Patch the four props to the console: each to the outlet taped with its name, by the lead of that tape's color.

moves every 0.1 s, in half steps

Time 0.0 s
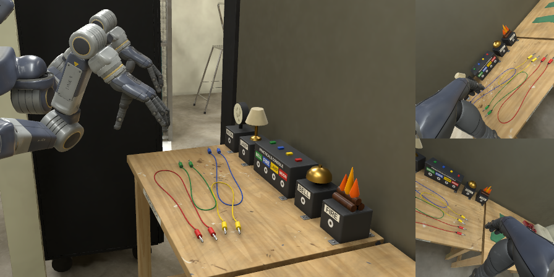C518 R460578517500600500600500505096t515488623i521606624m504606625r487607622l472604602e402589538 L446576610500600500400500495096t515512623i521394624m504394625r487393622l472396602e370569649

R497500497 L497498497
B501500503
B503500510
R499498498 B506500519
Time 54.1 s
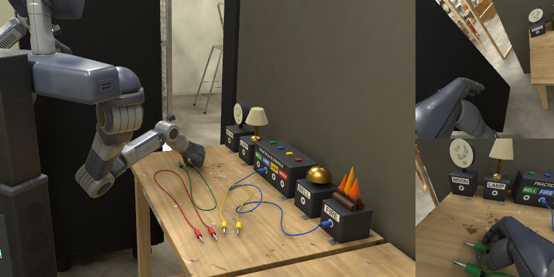C518 R487658650488586549598502521007t515531624i516564626m506543574r490540566l479539560e416637565 L364576669500600500450500413096t515512623i521394624m504394625r487393622l472396602e290569627

Rt499504500i500493499
Rt500505500i501491499
Rt500505500
Rt500503499i500495499
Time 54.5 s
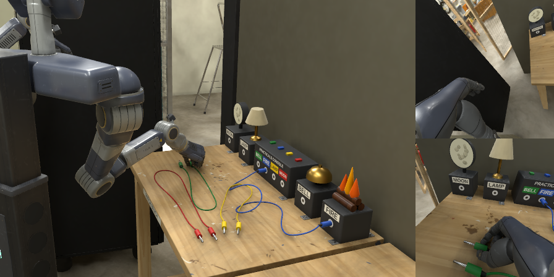C518 R487658650488586549598502521003t515534625i516560627m506543574r490540566l479539560e416637565 L364576669500600500450500413096t515512623i521394624m504394625r487393622l472396602e290569626

Rt500509497i501490496m500500498r500501498l500501498
Rt501514495i502484494m500500497r500500497l500500497
Rt502516494i503483493l501500497
R497506497t502516494i503483494m500500497r500500497l501500497
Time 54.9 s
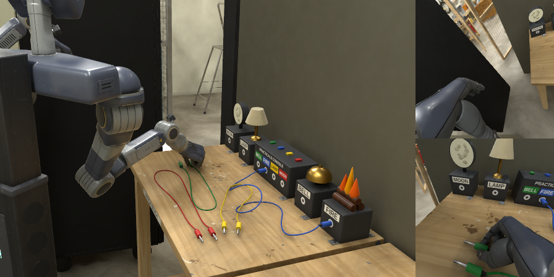C518 R487658650487586549598502521001t515535624i516559626m506543571r490540564l479539557e416637565 L364576669500600500450500413096t515512623i521394624m504394625r487393622l472396602e290569626

R497496497499500503500m500500497r500500497e493492509
R497482499499502503500m500500497r500500497l500500498
R499458498500508500500t501513496i502485495m500500497r500500497l500500498
R502440495500516500500t501509498i501490497m500500497l500500498
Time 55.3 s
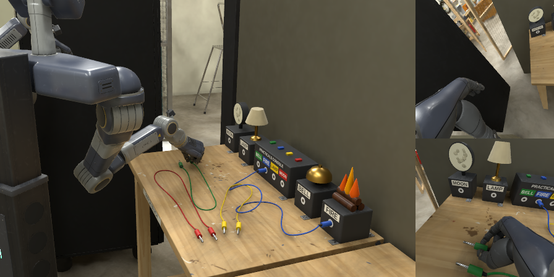C518 R487653650489587549598503517002t515535624i516559626m507544568r490540560l479539554e414635568 L364576669500600500450500413096t515512623i521394624m504394625r487393622l472396602e290569626

R510442487500526500500t501507498i501492497m500500497r500501497l500501498
R520454481500534500500t501508498m500500497
R528474478500538500500i501492498m500501498l500501499
R535490475499538498500r499501499l500501499
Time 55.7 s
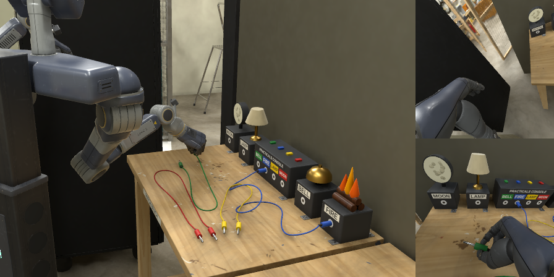C518 R492644647502587550600503492003t515534625i516559626m507544564r490541558l479540553e410629573 L364576669500600500450500413096t515512623i521394624m504394625r487393622l472396602e290569626

R536498473499538498500
R536498473500538500500
R536496473500538500500
R536496473499538498500
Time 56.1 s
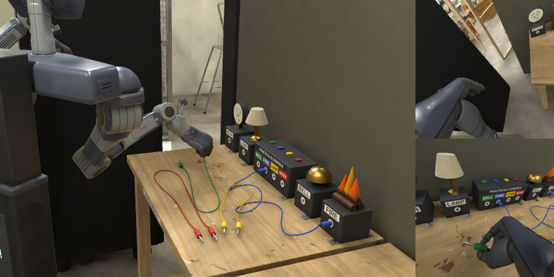C518 R500644641516587547593502464003t515534625i516559626m507545564r490541557l478541552e411627577 L364576669500600500450500413096t515512623i521394624m504394625r487393622l472396602e290569626

R535496475499536498500
R535498475500536500500e510480530
R536498473500538500500
R536496473499538498500
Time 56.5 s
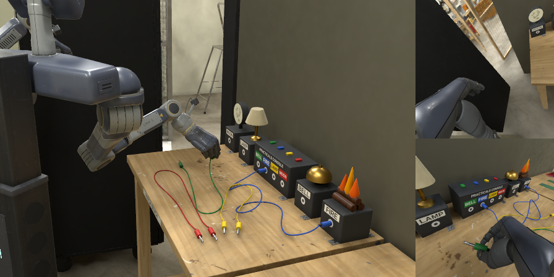C518 R508643636529587540579501439003t515534625i516559626m507545564r490541557l478541552e413623583 L364576669500600500450500413096t515512623i521394624m504394625r487393622l472396602e290569626

R537496474499538498500
R537498474500538500500
R535498475500538500500
R536498477500538500500
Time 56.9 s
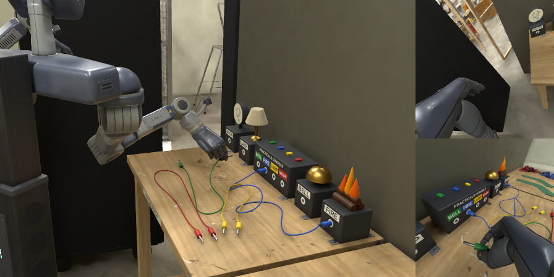C518 R517643631540587530559501419003t515534625i516559626m507545564r490541557l478541552e420619589 L364576669500600500450500413096t515512623i521394624m504394625r487393622l472396602e290569626

R539500480500536500500
R545506482498532501500
R548516492498526501500
R548526502500520500500e553480524
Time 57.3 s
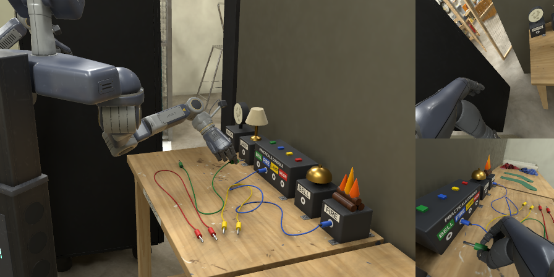C518 R527645628546587519539500408003t515534625i516559626m507545564r490541557l478541552e430615595 L364576669500600500450500413096t515512623i521394624m504394625r487393622l472396602e290569626

R542528509501512497500e547482520
R534524510502506499500e539490512
R519514503500504500500
Rt502509497r500501500
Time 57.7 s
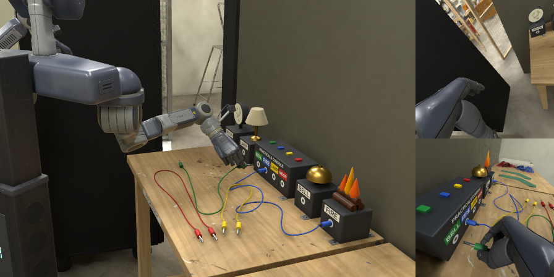C518 R533650630547587517534500406003t515534625i516559626m507545564r490541557l478541552e438613598 L364576669500600500450500413096t515512623i521394624m504394625r487393622l472396602e290569626

R499500498
hold
R502500499
R512500502502500499500
